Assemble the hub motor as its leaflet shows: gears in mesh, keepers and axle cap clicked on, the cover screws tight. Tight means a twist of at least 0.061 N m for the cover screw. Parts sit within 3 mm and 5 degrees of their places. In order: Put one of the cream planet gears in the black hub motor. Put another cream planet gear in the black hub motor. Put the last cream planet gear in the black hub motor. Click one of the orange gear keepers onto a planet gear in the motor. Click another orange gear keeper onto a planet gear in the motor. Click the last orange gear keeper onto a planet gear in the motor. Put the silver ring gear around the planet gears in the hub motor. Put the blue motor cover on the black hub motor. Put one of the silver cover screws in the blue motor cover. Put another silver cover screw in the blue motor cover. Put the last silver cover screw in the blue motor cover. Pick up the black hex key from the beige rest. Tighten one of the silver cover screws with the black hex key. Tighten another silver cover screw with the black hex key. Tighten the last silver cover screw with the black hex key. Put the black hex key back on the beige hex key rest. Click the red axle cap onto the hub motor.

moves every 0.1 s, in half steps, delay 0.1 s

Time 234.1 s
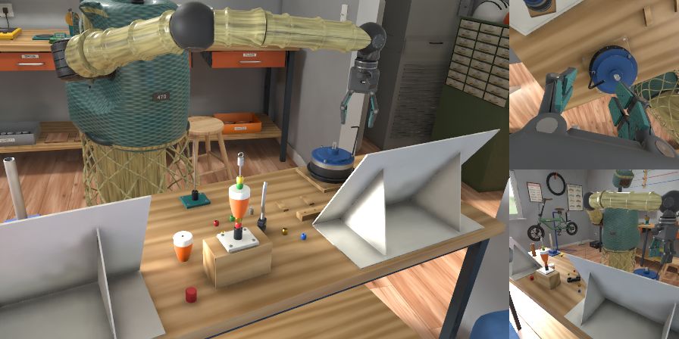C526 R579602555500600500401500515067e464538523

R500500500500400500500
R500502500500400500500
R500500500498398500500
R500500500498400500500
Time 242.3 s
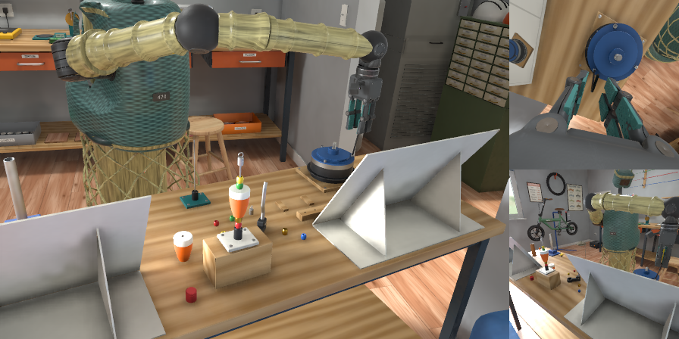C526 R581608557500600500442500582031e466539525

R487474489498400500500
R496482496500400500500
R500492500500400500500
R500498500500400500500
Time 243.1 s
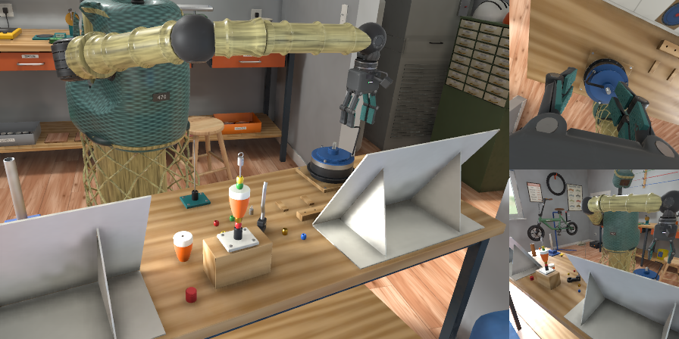C526 R579603555500600500414500450067e464545520

R500498502500400500500
R500500502500400500500
R500502498498400500500
R500500500500400500500
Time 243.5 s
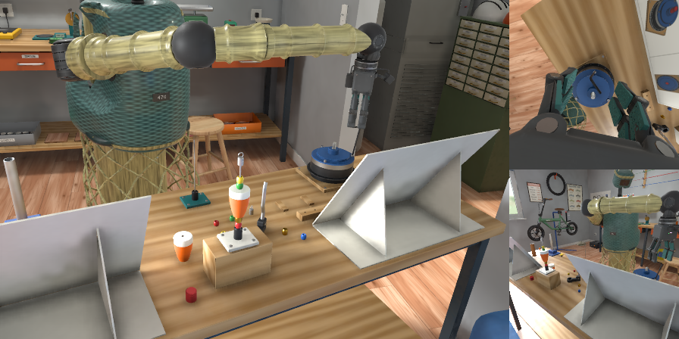C526 R579603555500600500483500402067e465548519

R500498502500400500500
R500500500498400500500
R498500500498400500500
R498500500500400502500
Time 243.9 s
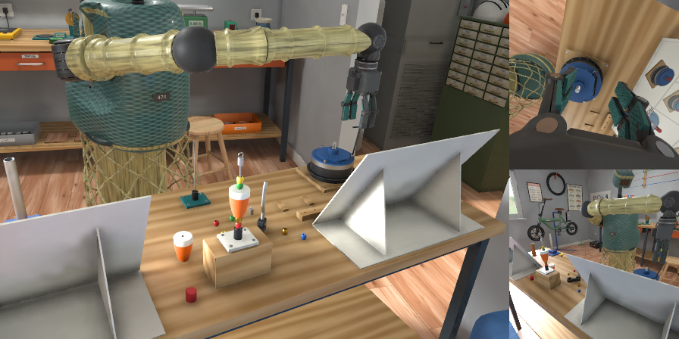C526 R579603555500600500556500417067e465551519

R500500500500398502500
R502500500500400500500
R500500500500400500500
R498500500500400500500
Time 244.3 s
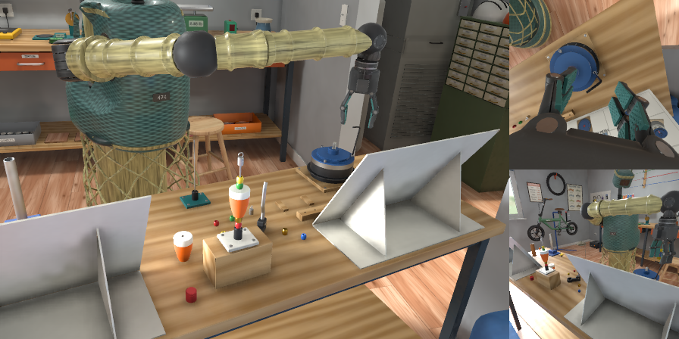C526 R579603555500600500596500471067e465553518

R500500500500400500500
R500500500498400500500
R500498502498400500500
R500498502500400500500e500512498
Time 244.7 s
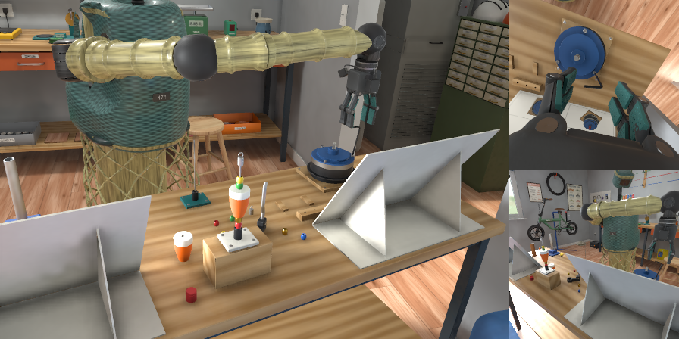C526 R579603555500600500584500555067e466555518

R500500500500400500500
R500508498500400500500
R500516500500400500500
R500520502500426500500
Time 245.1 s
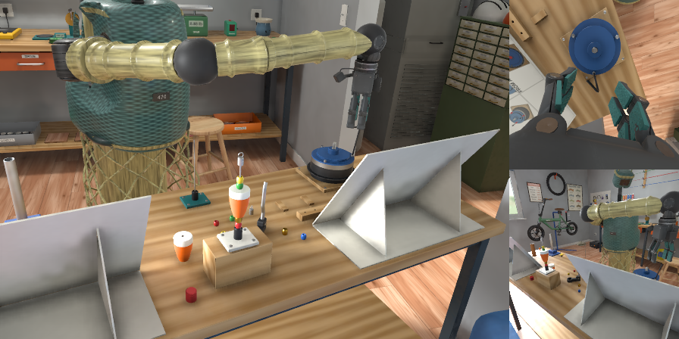C526 R579603555500600500531500595067e466557518

R500522500498468500460
R498516500498494500460
R498506500500500500460
R500500500500500500460
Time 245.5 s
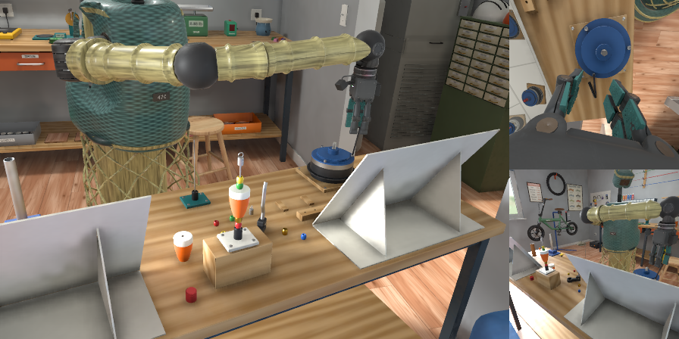C526 R579608555500600500498500600036e466560517

R500500500500500500474
R500500502
hold
hold
R510500501
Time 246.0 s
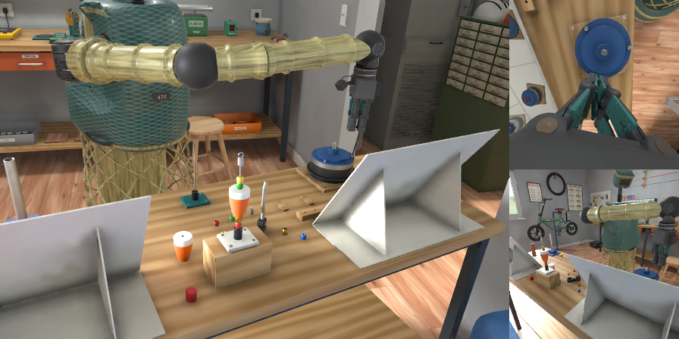C526 R579608555500600500498500600003e466560517

R520500502500504500500
R518500501500524498500
R508500497500548496500
R499498492500574496500
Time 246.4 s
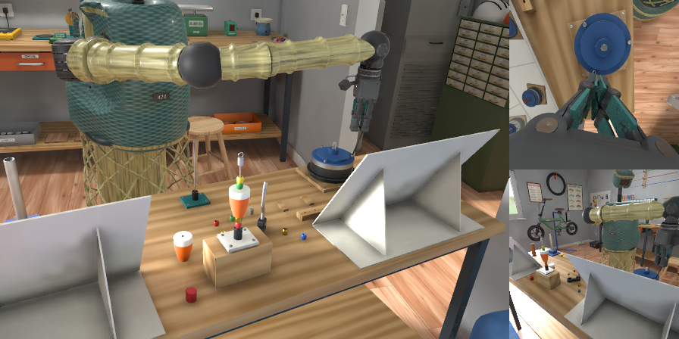C526 R582608555498600500506500600003e468560520

R497498490500594498500e495502492
R497500490502600500500
R495500492500600500500
R493500493500600500500
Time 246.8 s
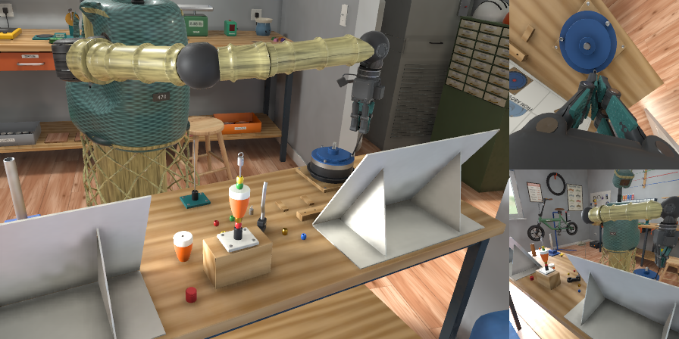C526 R581608554499600501565500576003e467560519

R492500495500598498500
R490500497498596500500
R490502497498596500500
R490502499500596500500
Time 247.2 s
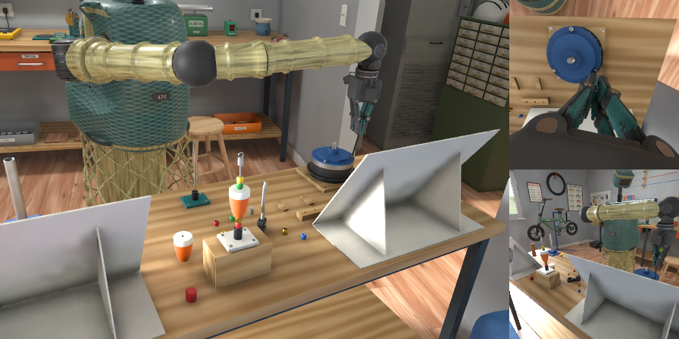C526 R580608553500600500599500510003e465558517

R490500501500596500500
R492500503500596502500
R492500505500598502500
R493500507498598502500
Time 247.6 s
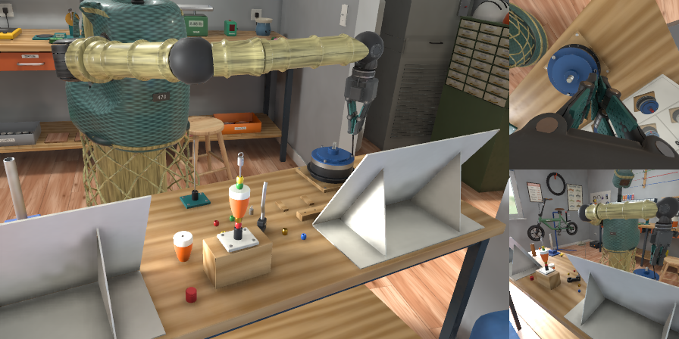C526 R578608553500600501580500441003e464556515

R493500507498596502500e500492502
R495500508500596502500
R497500510500596500500
R499500510500598500500
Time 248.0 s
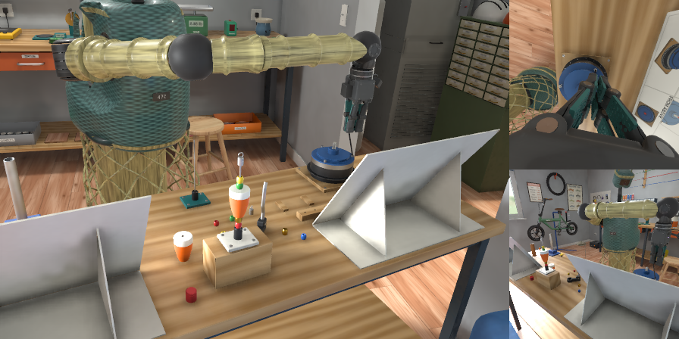C526 R577608554500600500519500402003e463554515

R501500510500600502500
R503500510500600502500
R505500510500602500500
R505500508500602500500
